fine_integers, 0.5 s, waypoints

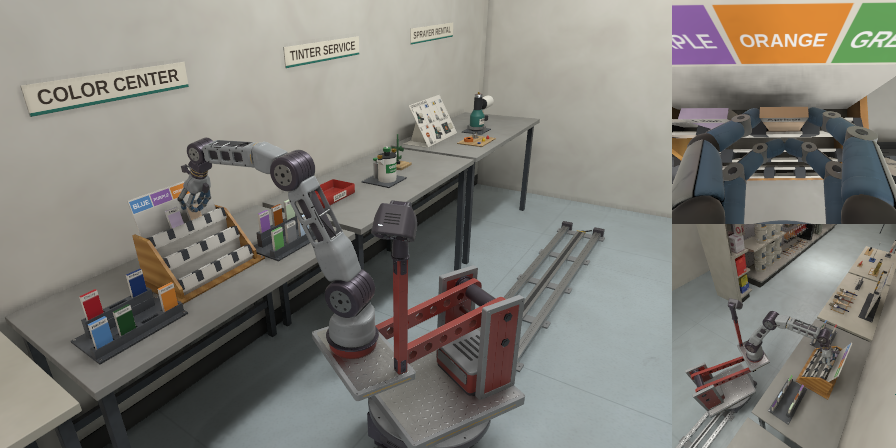R 676 -558 243, 19 -38 -90, -89 -46 1, 48, tips 19 -31 146, 18 32 147, -18 7 141, -18 -7 141. Base. Camera 873 1214 903, -36 -84 -41, -91 42 -6
67641,-55782,24285,24442,-14806,5427,4767,1938,-3129,14631,1842,3238,14728,-1842,744,14100,-1842,-677,14063,0,0,0

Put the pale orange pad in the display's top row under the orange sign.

66093,-54621,27333,24410,-14802,5551,6261,1816,-3891,14715,1842,3857,14698,-1842,3244,14654,-1842,-3177,14615,-1,2,2
